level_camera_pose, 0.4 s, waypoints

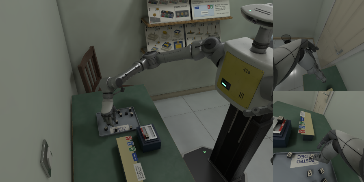R -136 857 818, 21 98 -6, -23 -1 -97, 13, tips 15 30 134, 16 72 135, 7 47 80, -11 44 71. L 291 356 302, -75 66 3, -20 -27 94, 104, tips 9 10 133, 25 -112 135, 6 -113 135, -11 -113 131. Base. Camera 939, 0 61 80, 100 0 0
R466714454521598494477499403013t500500500i500500500m500500500r500500500 L573589326425566503480473594104t500500500i500500500m500500500r500500500 B500500500

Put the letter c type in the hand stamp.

R463718456519598497481500402013t500501500
